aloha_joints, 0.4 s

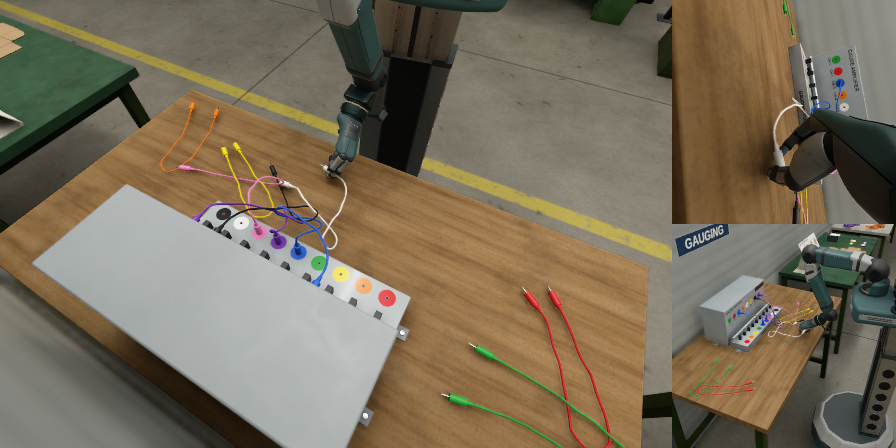R joints 11 79 131 -82 -41, 407 -81 839, 27 -46 -85, 93 35 10, 8, tips 16 30 123, 16 63 124, 6 44 70. Torso joints 829. Camera 929 135 1447, -51 -20 -83, -35 94 -1
[0.198, 1.387, 2.283, -1.437, -0.723, 0.09, 0.016, 0.030, 0.123, 0.016, 0.063, 0.124, 0.006, 0.044, 0.070, 0.829]

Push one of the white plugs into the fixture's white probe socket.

[0.246, 1.306, 2.286, -1.243, -0.474, 0.09, 0.015, 0.029, 0.123, 0.016, 0.063, 0.124, 0.006, 0.044, 0.070, 0.829]
